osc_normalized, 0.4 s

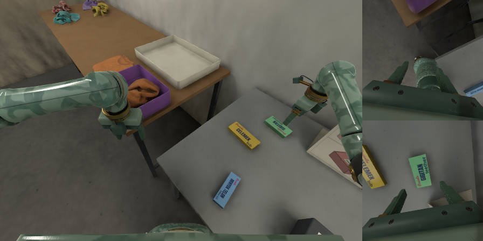R 531 -473 881, 0 0 -100, 53 -85 0, 85. L 413 173 927, 1 0 -100, -3 -100 0, 70. Base. Head 0 52. Camera 145 0 1357, 62 0 -79, 0 -100 0

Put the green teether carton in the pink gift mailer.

[0.116, 0.056, -0.309, 0.001, 0.004, 0.001, -0.41, 0.000, 0.000, 0.000, 0.000, 0.000, 0.000, -0.28, 0.000, 0.000, 0.000, 0.000, 0.000]
